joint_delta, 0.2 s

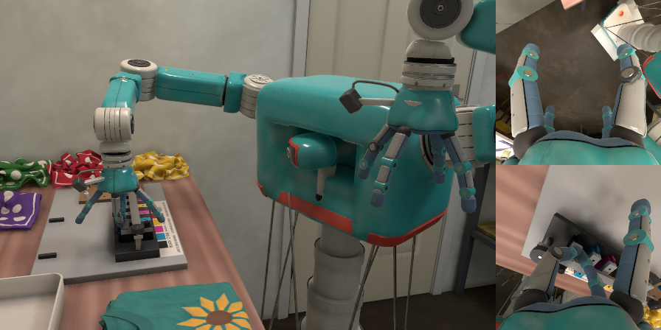R joints 88 60 -84 103 -84 77 4, 472 -229 82, 0 2 -100, -57 -82 -2, 0, tips 0 -4 121, 87 0 116, 0 3 122, -86 0 116. L joints 100 94 -61 124 -57 104 -32, 317 333 301, 1 1 -100, 0 -100 -1, 126, tips 0 73 123, 73 0 123, 0 -73 123, -73 0 123. Torso joints 380. Base. Camera 817 598 488, -62 -73 -30, -77 64 3

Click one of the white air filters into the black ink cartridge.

R500498500499500500500506t500488502i508500493m500512501r491500493 L500500500500500500500500 B500500500
